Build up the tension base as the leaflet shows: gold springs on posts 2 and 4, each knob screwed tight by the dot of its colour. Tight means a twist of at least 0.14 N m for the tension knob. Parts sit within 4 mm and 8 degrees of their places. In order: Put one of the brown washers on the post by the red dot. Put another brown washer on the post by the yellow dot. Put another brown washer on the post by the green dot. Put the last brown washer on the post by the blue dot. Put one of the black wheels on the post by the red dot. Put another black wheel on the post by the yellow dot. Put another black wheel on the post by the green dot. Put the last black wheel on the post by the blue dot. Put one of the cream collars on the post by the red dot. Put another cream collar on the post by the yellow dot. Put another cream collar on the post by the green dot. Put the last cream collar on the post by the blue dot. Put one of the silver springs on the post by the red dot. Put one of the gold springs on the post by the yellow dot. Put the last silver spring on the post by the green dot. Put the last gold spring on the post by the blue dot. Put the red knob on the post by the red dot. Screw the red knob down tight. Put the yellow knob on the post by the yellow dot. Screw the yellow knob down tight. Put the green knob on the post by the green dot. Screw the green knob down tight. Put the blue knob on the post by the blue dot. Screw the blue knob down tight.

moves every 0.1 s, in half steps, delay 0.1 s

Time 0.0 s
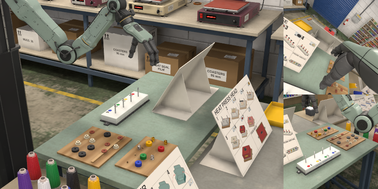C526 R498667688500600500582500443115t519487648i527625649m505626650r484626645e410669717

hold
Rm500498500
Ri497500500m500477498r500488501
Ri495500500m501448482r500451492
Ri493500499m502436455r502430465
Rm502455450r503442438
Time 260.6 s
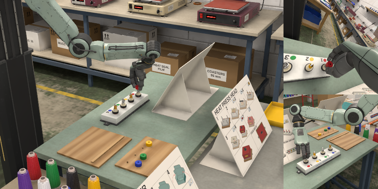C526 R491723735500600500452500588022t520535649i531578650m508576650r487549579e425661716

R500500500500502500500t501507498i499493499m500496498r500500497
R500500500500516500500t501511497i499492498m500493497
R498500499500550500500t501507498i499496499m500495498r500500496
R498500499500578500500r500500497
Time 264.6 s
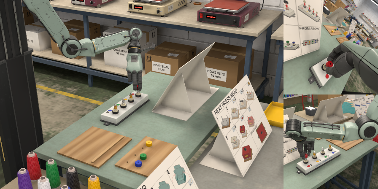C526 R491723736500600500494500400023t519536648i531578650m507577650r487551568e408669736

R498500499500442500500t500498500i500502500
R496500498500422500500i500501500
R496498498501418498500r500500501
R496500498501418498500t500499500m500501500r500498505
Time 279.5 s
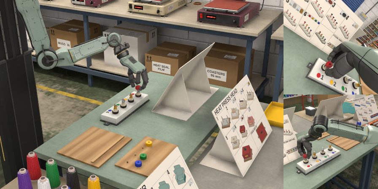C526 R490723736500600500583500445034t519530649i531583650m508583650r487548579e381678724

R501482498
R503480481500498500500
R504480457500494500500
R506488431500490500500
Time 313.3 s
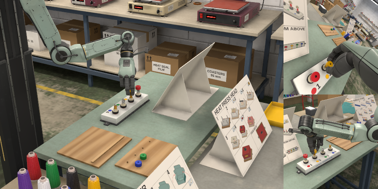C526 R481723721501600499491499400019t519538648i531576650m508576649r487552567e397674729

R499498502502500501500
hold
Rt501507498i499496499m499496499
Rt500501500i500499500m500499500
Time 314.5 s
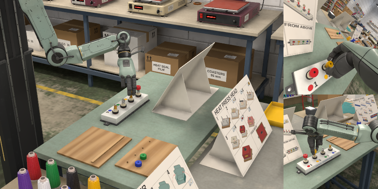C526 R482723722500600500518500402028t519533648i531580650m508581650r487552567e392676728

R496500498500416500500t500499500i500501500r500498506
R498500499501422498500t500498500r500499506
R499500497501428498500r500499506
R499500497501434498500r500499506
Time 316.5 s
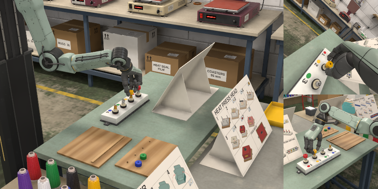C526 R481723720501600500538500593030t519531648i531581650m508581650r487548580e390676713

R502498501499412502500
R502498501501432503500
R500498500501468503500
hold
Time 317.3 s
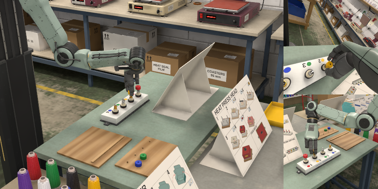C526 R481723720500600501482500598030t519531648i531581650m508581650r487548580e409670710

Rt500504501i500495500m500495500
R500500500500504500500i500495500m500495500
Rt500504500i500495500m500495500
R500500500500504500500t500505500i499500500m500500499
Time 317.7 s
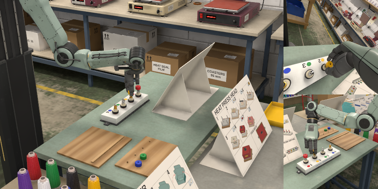C526 R482723720500600500485500599023t519535649i531577650m508577650r487548580e408670710

Rt500505500
R501500498500502500500t500503499i499497499m500497499
R500500500500510500500t501507498i500493499m500494499r500501497
R497500501500540500500t501511497i499490498m500491498r500500496
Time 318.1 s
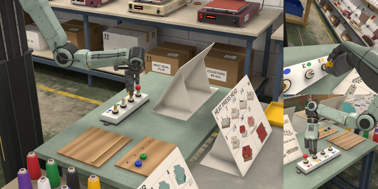C526 R482723720500600500487500599021t519537649i531577650m508577650r487548580e408670710

R498500499500570500500t501512497i499492498
R496500498501584498500t502513497i499492498r500500497
R496500498501588498500r500500497
R498500499500584500500r500500497
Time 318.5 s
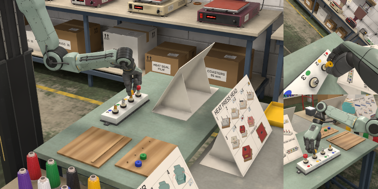C526 R481723720499600500539500592019t518537649i531575650m509575650r487548575e395675712

R497500501498580499500t503512496r500501497
R497500501499576497500r500501497
R497500501499568497500
R497500501498564499500r500501497
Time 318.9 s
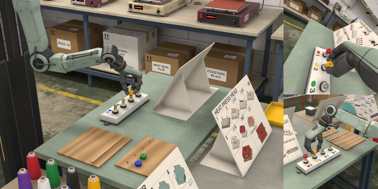C526 R481723721499600500584500554019t519537648i532575650m509575650r487549571e377679717

R497500501500562500500
R497500501500558500500
R497498501498556499500r500502499
R497498501498556499500
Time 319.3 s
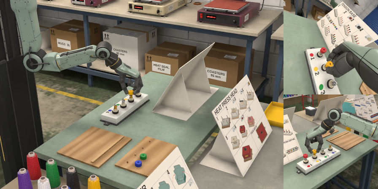C526 R481723721499600501599501511019t519537648i532575650m509575650r487550568e368679720

R499500502498554499500
R499500502498554499500
R499498502500556500500
R499500502499556502500
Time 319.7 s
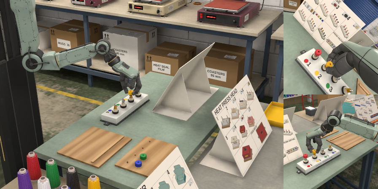C526 R481723721500600500595500469019t519537648i532575650m509575650r487552568e366679720

R498500504499558502500
R498498504500562500500
R499500502499566502500
R501500503499572502500
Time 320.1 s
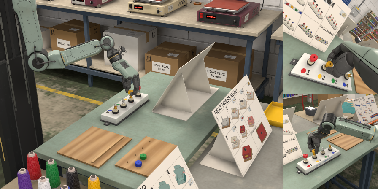C526 R481723721501600501571500430019t519537648i532575651m509575650r487552568e371679721

R501498503501578503500
R501498503501582503500
R501500503501584503500
R501498503501574503500t504512497i498492497m499493497
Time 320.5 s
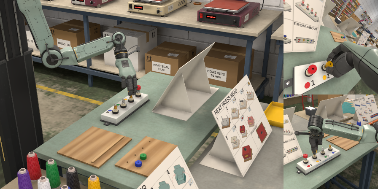C526 R481723721501600500518500402019t519537648i532575651m509575650r487552568e386677726

R501498503500542504500
R501498503500514504500
hold
hold
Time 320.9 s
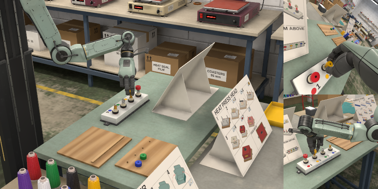C526 R481723721500600500491500400019t520537648i531575650m508575650r487552568e397674729

R501498503502498501500t501508498i499494498m500496498
R501500503502496501500t500502500i500499500m500499500
R501500503500494500500t500499500i500501500m500501500
hold
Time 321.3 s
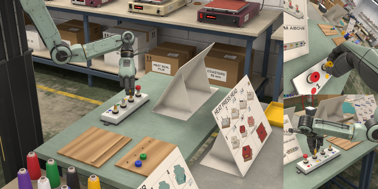C526 R481723721500600500492500400020t520536649i532576650m508576650r487552568e397674729

R499500502502496501500t500499500m500501500
R500500500502490501500t500499500i500500499
R500500500500460500500t500496500i500503500m500503500
R498500499500430500500i500504500m500505500
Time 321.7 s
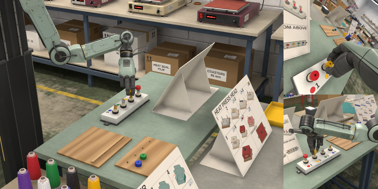C526 R481723721500600500501500400023t520535649i532578650m508577650r487552568e396674729

R496500500501418498500m500504499
R496500498501416498500r500499502
R499500497499420497500t500499500i499500500m500500499r500498506
R499500497499426497500m500499500r500499506
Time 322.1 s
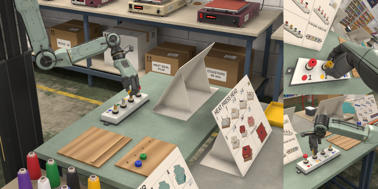C526 R481723721499600500559501419031t520532648i532582650m508582649r487551569e380678724

R498500499501432498500r500499507
R498500499501438498500r500499506
R500500500501442498500r500498505
R499500497501442498500
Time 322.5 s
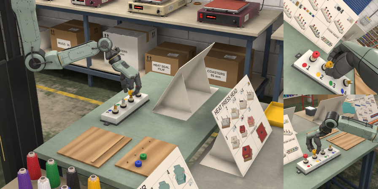C526 R481723721499600500591501458031t520531649i531581650m508581649r487549578e368679720

R501500498501444498500
R501500498500446500500
R499500497500446500500
R499500497503444499500
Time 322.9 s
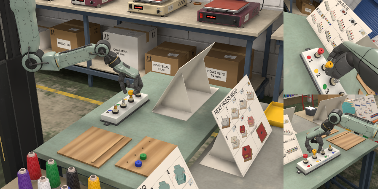C526 R481723721500600499600500500031t520531649i531581650m508581649r487548580e366679720

R501500498502444501500
R501500498500444500500
R501500498500440500500
R501500498500434500500
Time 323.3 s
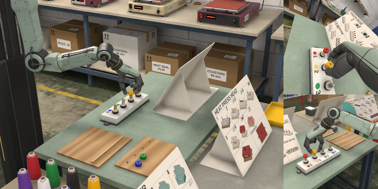C526 R481723721500600500591500542031t520531649i531581650m508581649r487548580e371679719

R501500498501430503500
R501500498501426503500
R504500497499420502500
R504500497499416502500
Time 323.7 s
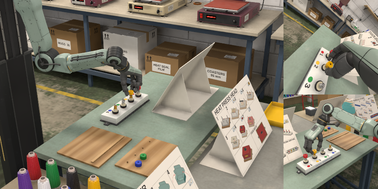C526 R481723720501600500555500584031t520531649i531581650m508581649r487548580e384678715

R503500499501414503500
R502500501501412503500
R502498501501426503500
R500498500499462502500
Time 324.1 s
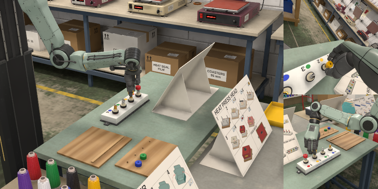C526 R482723720501600500493500600031t520531649i531581650m508581649r487548580e403672711

R498498499499490502500
hold
R500498500499500502500
hold
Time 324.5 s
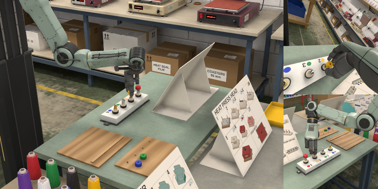C526 R481723720500600500483500598031t520531649i531581650m508581649r487548580e408670710

hold
hold
R498500499500502500500i500498499
Rt500504500i500494499m500496500
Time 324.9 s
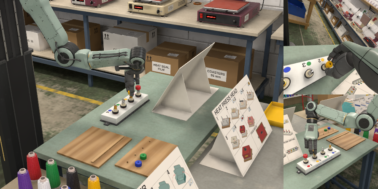C526 R482723720500600500483500598031t520531649i531581650m508581649r487548580e409669710

R498500499500504500500i500495500
Rt500504500m500496500
R500500500500502500500t500504500i500502500m500501500
R500500500500504500500
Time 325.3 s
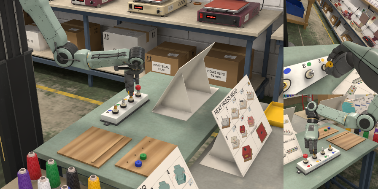C526 R481723720500600500485500599023t520535649i531577650m508578650r487548580e408670710

Rt500501500i500498500m500499500
R500500500500508500500t500505498i500494499m500496499r500500498
R500502500500540500500t501510497i499492498m500494498r500500496
R500502500500572500500t501511497m500494498
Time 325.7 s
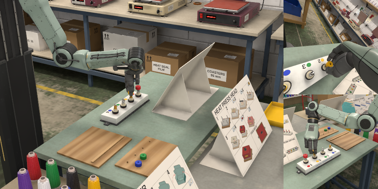C526 R482723720500600500493500600021t520537648i531576650m508577650r487548578e407670710

R497500501500584500500r500500496
R497500501499586497500t501511497r500500497
R497500501499584497500r500500497
R499500502501582498500r500501497
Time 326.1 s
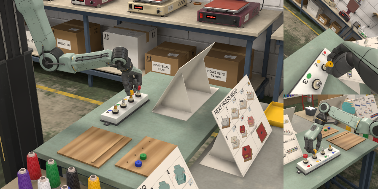C526 R481723720499600500553501585020t519537648i531576650m508577649r487548574e390676713

R499500502501576498500
R500498500498568499500i499494499r500501497
R500500500498564499500
R499500502499560497500t502510497r500501497
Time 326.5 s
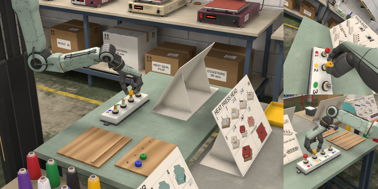C526 R481723721499600500590501543020t519537648i531576650m508577649r487550570e374679718

R499500502499558497500
R500500500500556500500
R500500500500554500500r500502499
R499500502498554499500
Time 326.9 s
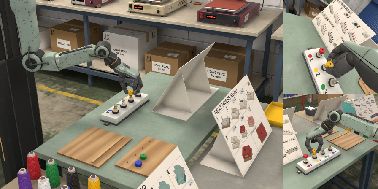C526 R481723721500600501600500500020t519537648i531576650m508577649r487550568e367679720

R499500502498554499500
R499500502500556500500
R499500502502558501500
R500500500499558502500
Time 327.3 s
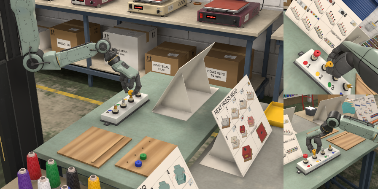C526 R481723721500600500591500459020t519538648i531576650m508577649r487552567e366679720

R500500500499562502500
R499500502500566500500
R502500501500570500500
R502500501501576503500
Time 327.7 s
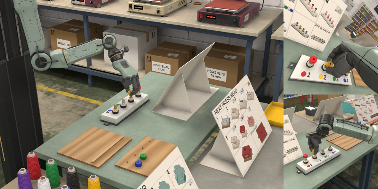C526 R481723721501600500561499421020t520538648i531576650m508577649r487552567e374679722

R502500501501582503500
R502500501501584503500
R502498501501576503500
R500498500501542503500
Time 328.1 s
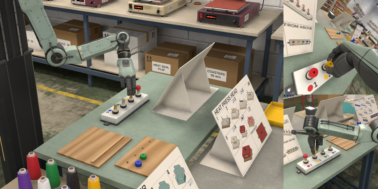C526 R481723721501600500503500400020t520537648i531576650m508577649r487552567e391676727

R500498500499512502500t503510498i498493498
hold
hold
R500500500502498501500t501507498i499495499m500497499
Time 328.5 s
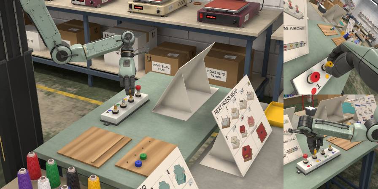C526 R481723721500600499491499400020t521537648i531576650m508576649r487552567e398674729

Rt500502500i500499500m500499500
R499500502501496498500t499500500i500501500m500501500
Rt499499500m500501500
R500500500500496500500i500501500m500501500
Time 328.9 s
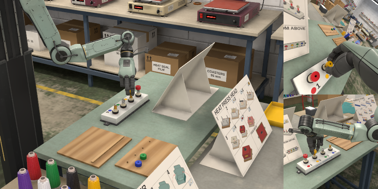C526 R481723721501600500493500400022t520536649i531578650m508578650r487552567e397674729

R500502500499490502500t500499500m500501500
R498502499500460500500t500497500i500503500m500503500
R498500499502430501500m500503499
R496498500500418500500r500499501
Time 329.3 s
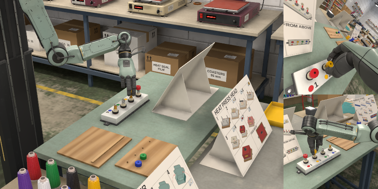C526 R481724721499600500515500401027t520534649i531580650m508580650r487552567e393675728

R496498498501416498500t500499500m500501500r500498506
R499500497501420498500t500499500m500500501
R498500499499426497500t500498500r500499506
R500500500499432497500r500499506
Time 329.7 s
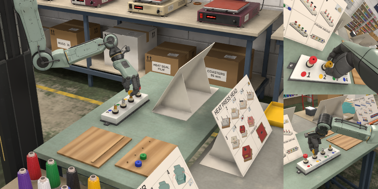C526 R481723721499600500569501428030t520533648i531581650m508581650r487550572e376679722

R499498497501438498500r500499506
R499498497502440496500r500499504
R498500499501442498500r500499502
R501500498501444498500
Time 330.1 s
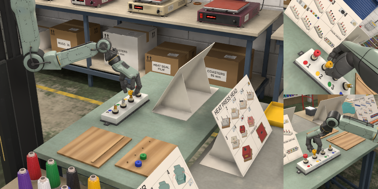C526 R481723721499600500595501468031t520531648i531581650m508581650r487549579e367679720

R501500498501446498500
R499500497501446498500
R501500498500444500500
R501500498502444501500
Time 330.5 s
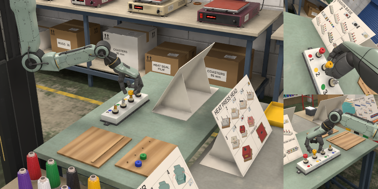C526 R481723721500600500599500510031t520531648i531581650m508581650r487548579e366679720

R501500498502444501500
R501500498500440500500
R501500498500434500500
R501500498499430502500
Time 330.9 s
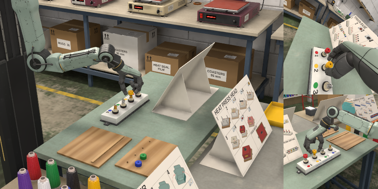C526 R481723721500600500585500553031t520531648i531581650m508581650r487548579e373679718

R502500496501426503500
R502500496501420503500
R503500499499416502500
R502500501499414502500
